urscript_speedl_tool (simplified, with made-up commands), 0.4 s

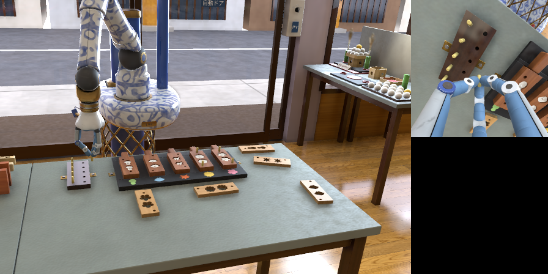R -353 575 1241, 0 100 0, 95 0 31, 2, tips 0 -9 146, 8 4 146, -8 4 146. Base. Camera 664, 2 37 93, 100 -5 0

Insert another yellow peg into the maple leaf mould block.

speedl(in_tool([-0.041, 0.233, -0.016, 0.00, 0.00, 0.00]), a=5)
rq_move(251)
set_thumb([0.000, 0.000, 0.000])
set_index([0.000, 0.000, 0.000])
set_middle([0.000, 0.000, 0.000])
set_base([0.000, 0.000, 0.000])
